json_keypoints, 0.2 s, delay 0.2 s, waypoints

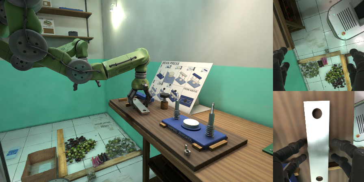R 524 -272 44, 1 7 -100, -91 41 2, 56, tips 18 -36 146, 18 36 147, -18 36 146, -18 -36 147. L 383 59 113, 3 -16 -99, -85 52 -11, 126, tips 18 74 147, 18 -74 147, -18 -74 147, -18 74 147. Base. Camera -7 -824 304, 66 71 -23, 73 -68 0
{"right": {"points": [522.3, -280.5, 163.5, 558.4, -287.5, 43.1, 488.9, -256.7, 44.4], "thumb": [18.4, -36.3, 146.2], "index": [18.4, 35.8, 146.7], "middle": [-18.4, 35.7, 146.3], "ring": [-18.4, -35.8, 146.9]}, "left": {"points": [378.9, 78.1, 231.9, 320.8, 97.1, 105.4, 445.0, 21.8, 121.4], "thumb": [18.4, 74.0, 146.6], "index": [18.4, -74.1, 146.5], "middle": [-18.4, -74.1, 146.5], "ring": [-18.4, 74.1, 146.5]}, "base": [0.0, 0.0, 0.000]}

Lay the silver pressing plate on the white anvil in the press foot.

{"right": {"points": [522.8, -279.2, 161.6, 549.0, -281.9, 41.5, 500.4, -260.3, 42.2], "thumb": [18.4, -23.6, 146.2], "index": [18.4, 24.8, 146.7], "middle": [-18.4, 24.7, 146.3], "ring": [-18.4, -23.7, 146.9]}, "left": {"points": [378.9, 78.5, 231.8, 321.0, 97.3, 105.3, 445.1, 22.1, 121.5]}, "base": [0.0, 0.1, 0.000]}
